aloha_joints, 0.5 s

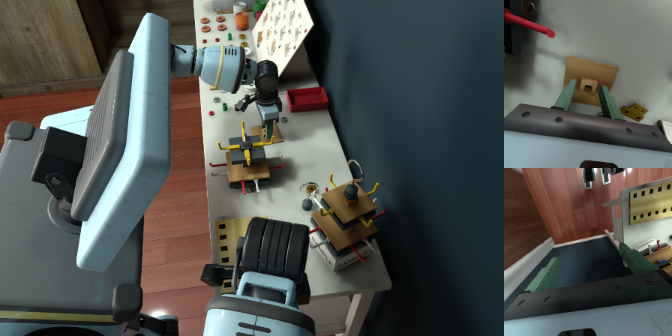R joints 154 44 -96 112 -55 99 -110, 389 -189 1182, 0 0 -100, 0 100 0, 110. L joints 123 72 -115 80 96 -74 13, 484 553 873, 0 0 -100, -12 99 0, 44. Torso joints 425. Base. Camera 342 -451 1837, 6 66 -75, 99 -13 -3
[2.154, 1.255, -2.014, 1.400, 1.676, -1.289, 0.234, 0.40, 2.696, 0.768, -1.673, 1.956, -0.964, 1.735, -1.928, 1.00, 0.425, 0.000, 0.000, 0.000]

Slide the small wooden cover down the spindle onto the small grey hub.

[2.144, 1.252, -2.014, 1.396, 1.676, -1.278, 0.233, 0.03, 2.696, 0.768, -1.673, 1.956, -0.964, 1.735, -1.928, 1.00, 0.425, 0.000, 0.000, 0.000]
